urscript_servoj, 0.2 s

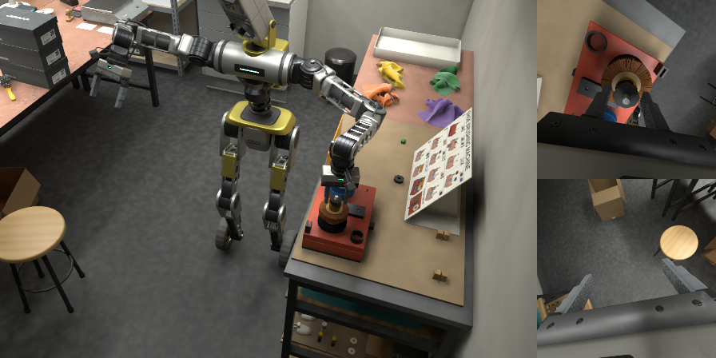R joints 145 80 -119 115 -97 86 47, 441 -398 351, 55 -15 -82, -26 -97 0, 110. L joints 80 60 -66 74 -99 103 28, 493 432 206, 0 0 -100, 27 -96 0, 49. Torso joints 468. Base. Camera 1557 531 1232, -71 -21 -67, -32 95 3
servoj([2.5269, 1.3986, -2.0713, 2.0148, -1.6986, 1.4997, 0.8278]) # right
rq_move(0) # right
servoj([1.4001, 1.0458, -1.1536, 1.2884, -1.7312, 1.8034, 0.4820]) # left
rq_move(141) # left
set_torso([0.468])
set_base([0.000, 0.000, 0.0000])

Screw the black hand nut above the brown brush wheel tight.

servoj([1.3869, 1.0430, -1.1315, 1.2887, -1.7420, 1.8111, 0.9351]) # left
set_base([0.000, 0.000, 0.0001])
